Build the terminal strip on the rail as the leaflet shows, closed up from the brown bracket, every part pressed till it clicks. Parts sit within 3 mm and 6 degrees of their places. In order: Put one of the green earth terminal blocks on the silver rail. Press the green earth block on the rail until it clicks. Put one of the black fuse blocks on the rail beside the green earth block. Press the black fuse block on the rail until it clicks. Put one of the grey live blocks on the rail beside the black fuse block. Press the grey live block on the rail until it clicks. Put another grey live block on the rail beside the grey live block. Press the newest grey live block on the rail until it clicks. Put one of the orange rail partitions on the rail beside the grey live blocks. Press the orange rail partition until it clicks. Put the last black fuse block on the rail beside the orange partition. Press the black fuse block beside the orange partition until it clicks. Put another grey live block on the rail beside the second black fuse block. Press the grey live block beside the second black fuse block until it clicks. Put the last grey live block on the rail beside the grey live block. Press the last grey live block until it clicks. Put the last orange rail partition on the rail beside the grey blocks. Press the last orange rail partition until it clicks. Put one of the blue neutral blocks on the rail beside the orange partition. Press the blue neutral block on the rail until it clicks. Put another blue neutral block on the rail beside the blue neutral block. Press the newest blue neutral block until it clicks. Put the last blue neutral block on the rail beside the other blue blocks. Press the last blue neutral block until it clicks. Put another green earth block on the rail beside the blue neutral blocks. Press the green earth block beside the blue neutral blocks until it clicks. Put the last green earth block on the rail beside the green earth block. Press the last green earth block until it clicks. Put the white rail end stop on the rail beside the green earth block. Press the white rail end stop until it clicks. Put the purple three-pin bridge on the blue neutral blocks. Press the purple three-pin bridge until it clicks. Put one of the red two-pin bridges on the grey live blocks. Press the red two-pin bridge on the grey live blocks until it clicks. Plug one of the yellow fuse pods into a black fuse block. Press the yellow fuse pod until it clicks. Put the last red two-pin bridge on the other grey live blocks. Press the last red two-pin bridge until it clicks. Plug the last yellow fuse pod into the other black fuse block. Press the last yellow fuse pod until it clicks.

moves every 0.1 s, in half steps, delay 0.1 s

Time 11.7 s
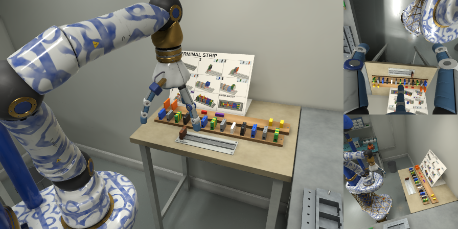C531 R497578388500600500437500577142t500418647i571541647m429541647e434532340

hold
B502499501
B509496502
B518492504
B527488505
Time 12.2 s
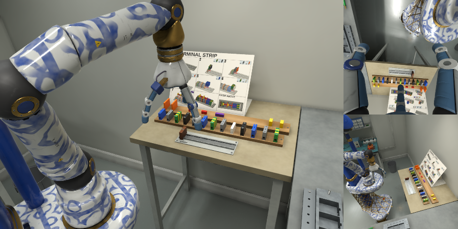C531 R499578389500600501436500577142t500418647i571541647m429541647e435532340

B534485507
B540482508
B544480510
B547479510
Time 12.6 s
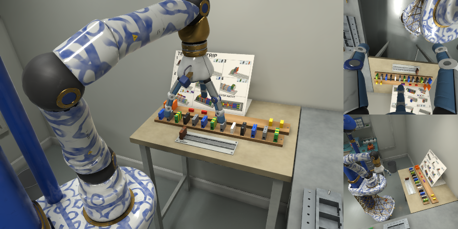C531 R518578396500600501435500576142t500418647i571541647m429541647e456532346

B547479510
B546480510
B542481509
B537483508
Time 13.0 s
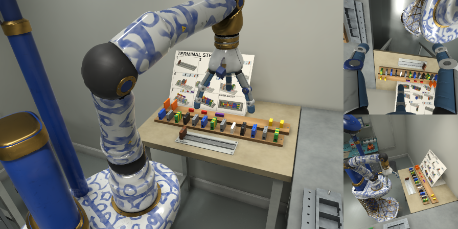C531 R535578404500600501433500574142t500418647i571541647m429541647e472532352

B531487506
B523490505
B514494503
hold
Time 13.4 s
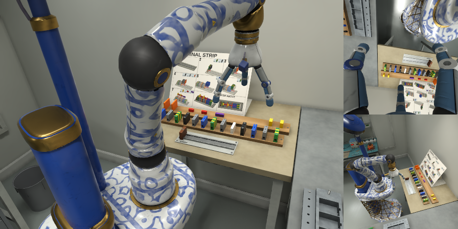C531 R548578410500600500431500573142t500418647i571541647m429541647e488532357

hold
R497500503
R494510514501508498500t500506500i495497500m505497500
R487520533503516495500t500512500i490494500m510494500
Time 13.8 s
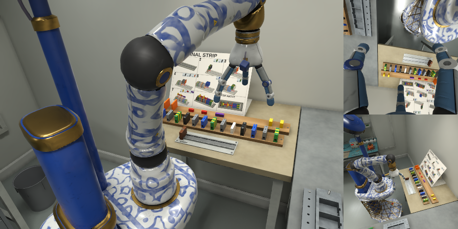C531 R547579411500600501432500573142t500418647i571541647m429541647e488532357

R476530553502526493500t500511500i490494500m510494500
R468540570504534491500t500509499i491495499m509495499
R464548579505538490500t500506500i491495500m509495500
R463548581505538490500t500505500i490495500m510495500
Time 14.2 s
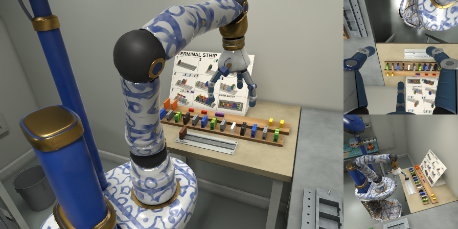C531 R542586423507600502448502586118t500432647i558533647m442533647e484530361

R463548581505538490500t500506500i490494500m510494500
R461548582507538490500t500507500i490494500m510494500
R461548582507538488500t500508500i496498500m504498500
R461548582507538490500t500508500i496498500m504498500
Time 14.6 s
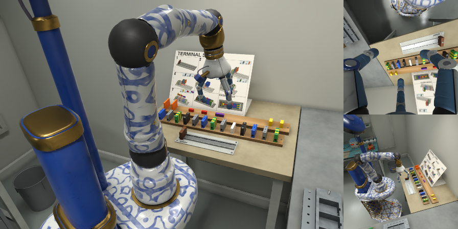C531 R534596441515599502474502597095t500440647i546527647m454527647e481527371

R461548582507538490500t500508500i497498500m503498500
R461548582507538490500t500501500i494496499m506496499
R461548580505538490500t500515499i475485495m525486495
R459548582505538490500t500501500i501500500m499500500
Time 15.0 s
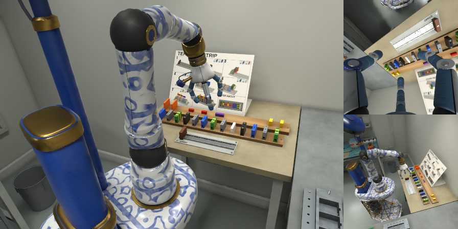C531 R526606458524597500503499600083t500447647i541524646m459524646e479524385

R459548582507538490500t500501500i506504501m494503501
R459548582507538488500
R459548581507536488500
R457548583507536490500i502501500
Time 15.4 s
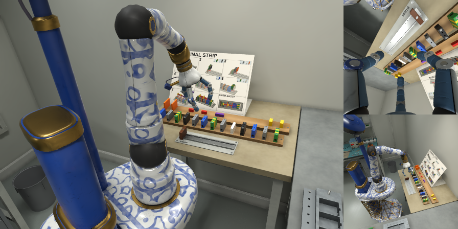C531 R517618478532595495533493594082t500450647i542525647m458524647e477525409

R457548583507538490500m499501500e473528601
R459548581505538490500e467538601
R457548581505538490500
R457548581507538490500
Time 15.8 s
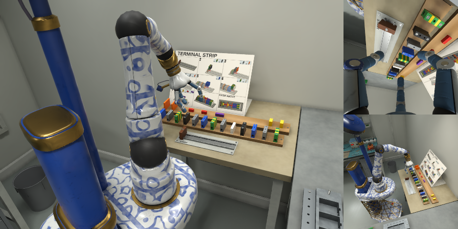C531 R508628495537592489558487580083t500450647i543525647m457525647e471533431

R460546578507536488500
R464546569505536488500
R475546543505532490500
R490540515506526492500
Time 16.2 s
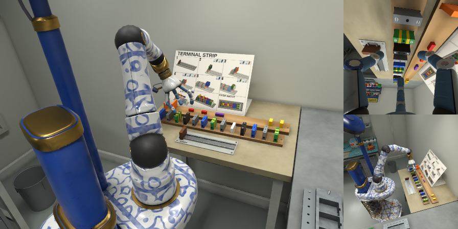C531 R501637508540590482574479564083t500450647i543525647m457525647e466543445

R500522500503514497500
hold
hold
hold
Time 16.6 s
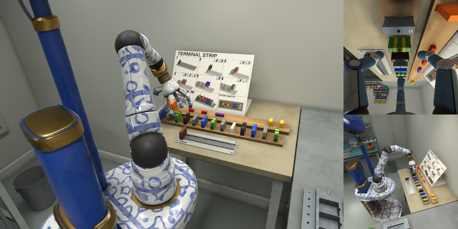C531 R500641509540589480579477557083t500450647i543525647m457525647e464548450

hold
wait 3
R496518501499500498500t500506500i495497500m505497500
R492534500499500496500t500511500i490494500m510494500
R492532500499500496500t500512500i490494500m510494500
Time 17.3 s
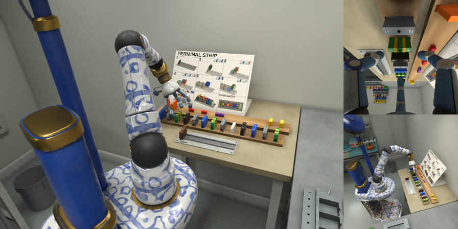C531 R500642509541589480579476557082t500451647i542525647m457525647e463548451

R496518501t500512500i489494500m511494500
Rt500513500i489494500m511494500
R500502500t500500499i499499500m511494500
Rt500502499i498497499m505497500
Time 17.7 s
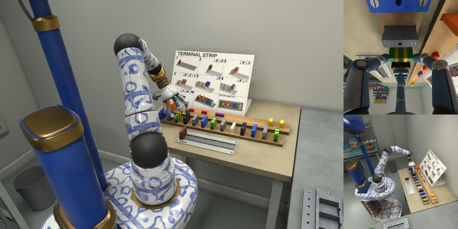C531 R499647509542588480578475557055t500464647i531520647m470517647e462551453

R500498500t500506498i493493497m503498498
R500482500t500512497i487490496m506496496
R501460498t500514496i484489494m509495495
R503434489i485488495
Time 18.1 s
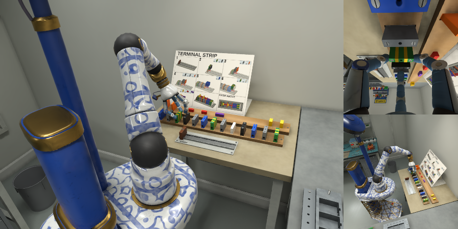C531 R499645509542588480578475557047t500465647i530521647m479512644e462549451

R506418477i487486495
R511420453i490484496m501499500
R518436430
R523458414
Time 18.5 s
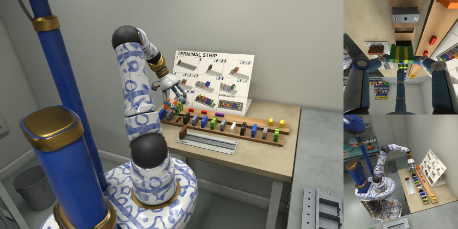C531 R501629501542589481578475557042t500466646i528522646m484509642e465538439

R525478407
R527502405498498501500
R525526412i490483495
R519554434
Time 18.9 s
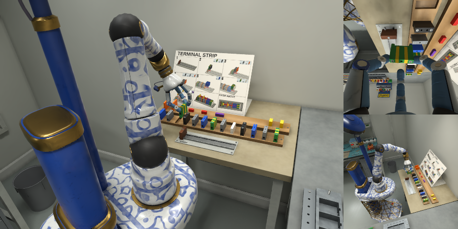C531 R505626485542589481578475558042t500466646i528522647m484509642e468531426

R512572461500502500500
R505566482
R502548491
R499524498
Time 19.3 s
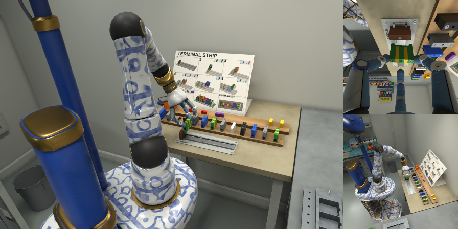C531 R508639475542589480578476557042t500466646i529521647m484509642e468531426

R500508500
Ri490483495
hold
R500500500
R494506502499496502500
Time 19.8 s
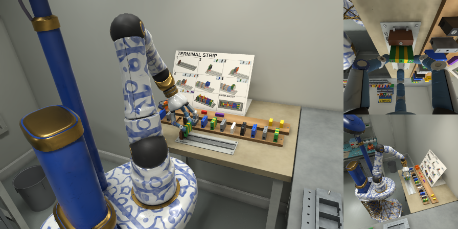C531 R508642475542589481578476557043t500466646i529521647m484509642e468532428

R489514505497494503500
R491516505499494502500i491482495
R495514504
R496512501500498500500
